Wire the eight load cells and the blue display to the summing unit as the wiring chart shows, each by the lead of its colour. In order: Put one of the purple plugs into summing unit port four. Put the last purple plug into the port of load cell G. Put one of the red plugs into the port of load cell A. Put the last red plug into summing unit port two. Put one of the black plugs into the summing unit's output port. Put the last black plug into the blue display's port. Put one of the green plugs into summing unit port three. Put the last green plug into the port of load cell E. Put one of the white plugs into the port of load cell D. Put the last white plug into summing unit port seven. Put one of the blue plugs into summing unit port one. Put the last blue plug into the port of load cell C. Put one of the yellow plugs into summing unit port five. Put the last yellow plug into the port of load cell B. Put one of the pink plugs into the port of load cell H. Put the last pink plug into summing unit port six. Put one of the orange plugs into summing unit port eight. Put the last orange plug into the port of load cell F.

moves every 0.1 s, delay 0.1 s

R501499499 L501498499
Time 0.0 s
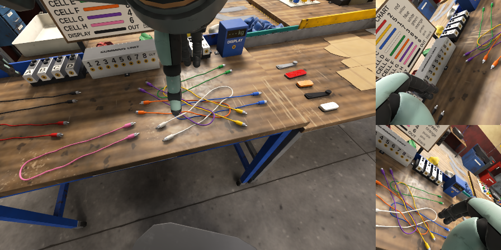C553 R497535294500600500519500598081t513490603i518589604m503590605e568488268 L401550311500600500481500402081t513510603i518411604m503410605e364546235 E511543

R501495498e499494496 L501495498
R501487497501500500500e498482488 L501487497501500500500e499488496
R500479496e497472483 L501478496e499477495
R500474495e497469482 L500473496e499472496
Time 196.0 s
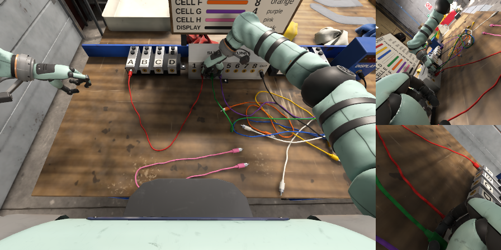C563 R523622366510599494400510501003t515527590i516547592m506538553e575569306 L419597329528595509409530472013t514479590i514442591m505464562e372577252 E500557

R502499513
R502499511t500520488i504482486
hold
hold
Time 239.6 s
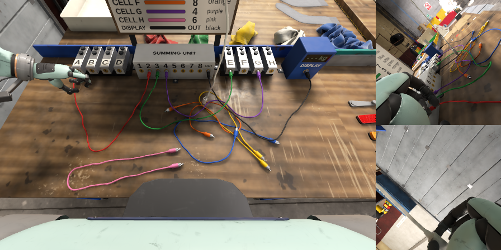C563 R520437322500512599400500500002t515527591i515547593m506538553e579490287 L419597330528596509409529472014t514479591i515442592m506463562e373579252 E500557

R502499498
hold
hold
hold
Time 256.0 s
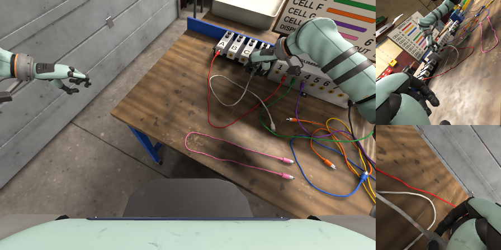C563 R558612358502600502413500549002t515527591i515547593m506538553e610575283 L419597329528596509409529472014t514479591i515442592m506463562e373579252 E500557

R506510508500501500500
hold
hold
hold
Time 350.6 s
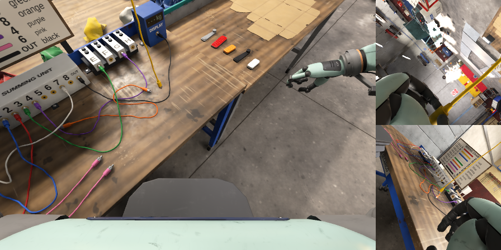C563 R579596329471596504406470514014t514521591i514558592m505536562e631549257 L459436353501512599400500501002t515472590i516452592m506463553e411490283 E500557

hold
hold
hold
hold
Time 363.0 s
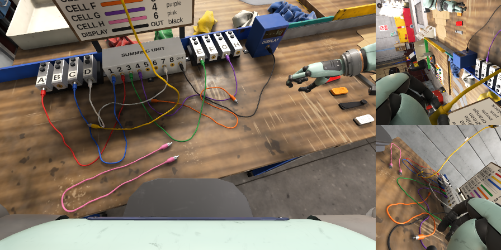C563 R579596329471596504406470514014t514521591i514558592m505536562e631548257 L470523333483566573403500478002t516472590i516452591m506463553e387510278 E500557

L502560504485499496500
L500560503485500497500
L499560503485500497500
L498560505486499497500
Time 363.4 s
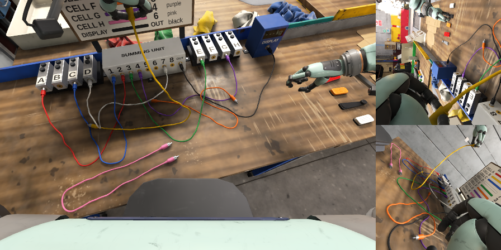C563 R579596329471596504406470514014t514521591i514558592m505536562e631549257 L471551335486582555403500477002t516472590i516452591m506463553e385519282 E500557

L497559506485499497500
L496559508484499498500
L496557510484499500500
L495553511484499502500
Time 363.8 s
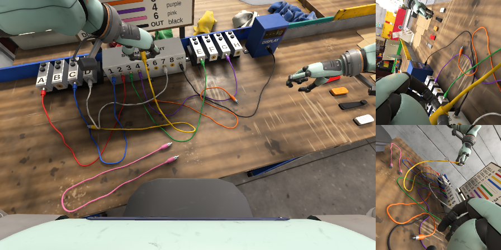C563 R579596329471596504406470514014t514521591i514558592m505536562e631548257 L470578338488593534403497475002t516472590i516452591m506463553e386531287 E500557

L493552512483499503500
L492552514483498503500
L492551515483497503500
L492548516485497503500
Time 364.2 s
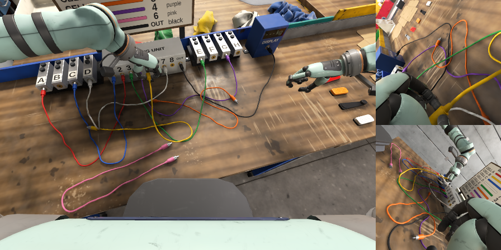C563 R579596329471596504406470514014t514521591i514558592m505536562e631548257 L467602343484598508404486475002t515472590i516452591m506463553e391543294 E500557

L492537517490498503500
L494523516
L496511510
L498501503501500500500
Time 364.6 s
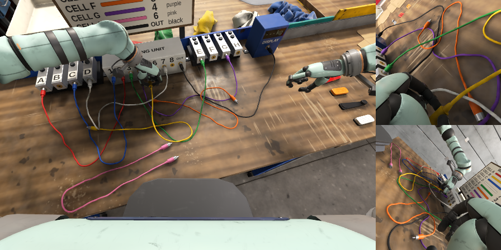C563 R579596329471596504406470514014t514521591i514558592m505536562e631548256 L464618350481598494405480475002t515472590i516452591m506463553e399553299 E500557

L499498499
hold
hold
hold
L499498500
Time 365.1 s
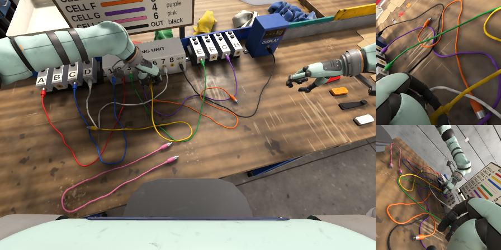C563 R579596329471596504406470514014t514521591i514558592m505536562e631548257 L464618350481598495405480475002t515472590i516452591m506463553e399553299 E500557

hold
hold
L499498499
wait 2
L496502510498500499500
L493506521497500499500
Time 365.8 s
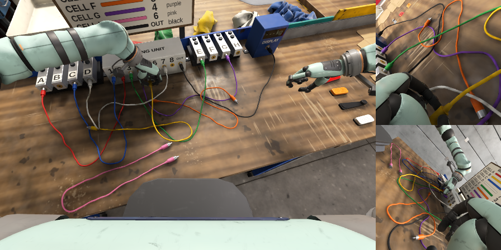C563 R579596329471596504406470514014t514521591i514558592m505536562e631548257 L464618351481598495405480475002t515472590i516452591m506463553e399553299 E500557

L493507524497501499500
L493507524497501500500
L494504520
L495500514
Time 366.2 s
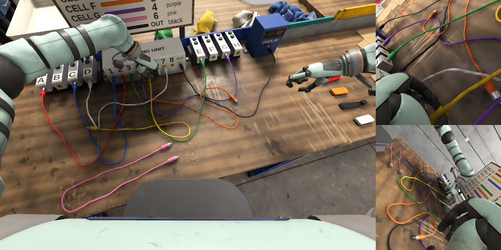C563 R579596329471596504406470514014t514521591i514558592m505536562e631548256 L461621361482598490405480477002t515472590i516452591m506463553e407558303 E500557

L496498510
L497498508
L496498509
L495498511
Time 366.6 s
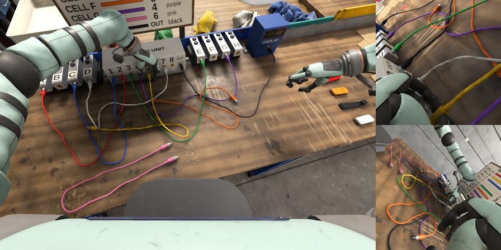C563 R579596329471596504406470514014t514521591i514558592m505536562e631548257 L460621366482598489405480477002t515472590i516452591m506463553e412559305 E500557

hold
L496498505
hold
hold
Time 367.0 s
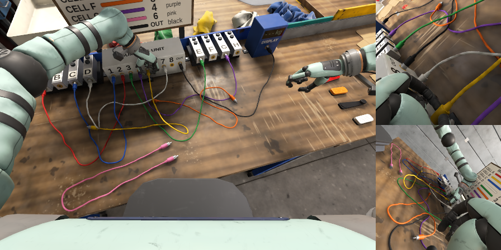C563 R579596329471595504406470514014t514521591i514558592m505536562e630549258 L459621369482598490405480478002t517472590i516452591m506463553e414560307 E500557

hold
L498498499
L499498496500499499500e496496499
L499498496
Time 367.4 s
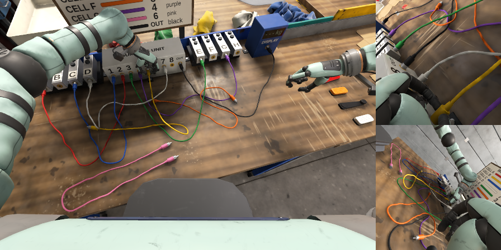C563 R579596329471595504406470514014t514521591i514558592m505536562e630549257 L459621369481598490405480477002t516472590i516452592m506463553e413560306 E500557

hold
L499498497
hold
Lt500486493i503516488
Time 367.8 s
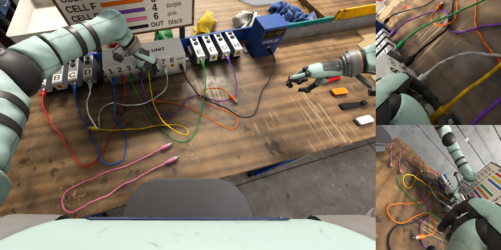C563 R579597329471596504406470514014t514521591i514558592m505536562e631548256 L459622367482598490405480477002t515472590i516452592m506463553e413559305 E500557

Lt500495498i501506497
Lt500501500i500499500
Lt501501500
Lt501502500i500498500
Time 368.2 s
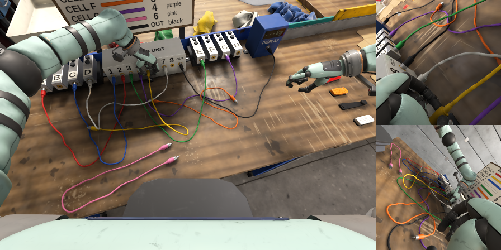C563 R579597329471596504406470514014t514521591i514558592m505536562e631548256 L459622367482598490405480477003t515473590i516452592m506463553e412558305 E500557

Lt501502500i500498499
Lt500504500i500496500
Lt500504500i500497500
Lt499502500i499496500m500500502
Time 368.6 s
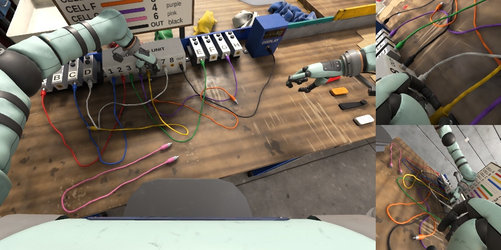C563 R579597329471596504406470514014t514521591i514558592m505536562e631548257 L459622367482598490405480477009t515476590i516448592m506463553e412559305 E500557

Lt499499500i499498500m500500505
L499497498
L500488495m500500505
L501479491501500499500t500502500i500497500m500500504
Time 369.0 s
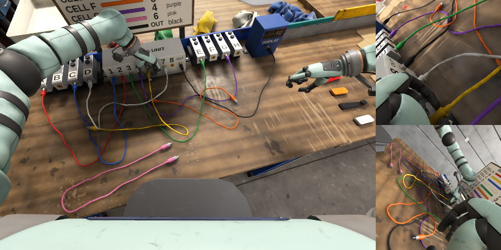C563 R579597329471596504406470514014t514521591i514558592m505536562e631548257 L459621367482598490405480477010t514477590i515445592m506463557e412558305 E500557

L502476482504501494500m500501504
L504477473506501488500
L503481473506500488500
L502486479504500490500
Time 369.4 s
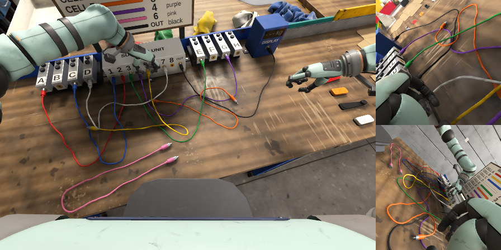C563 R579597329471595504406470514014t514521591i514558592m505536562e631548257 L461611359493600497403492477013t514479590i515443592m506464562e401555300 E500557

L501493488502500494500
Lm500500501
L500499499
hold
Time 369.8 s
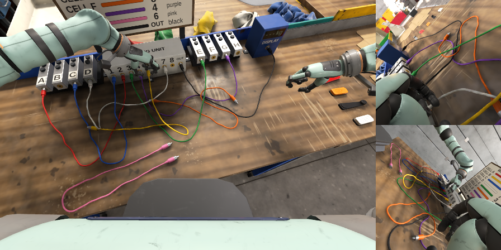C563 R579597329471596504406470514014t514521591i514558592m505536562e631549257 L462609355499600500403500476013t514479590i515442592m506464562e394555296 E500557

B500501501
B500509508
B500522521
B500536535
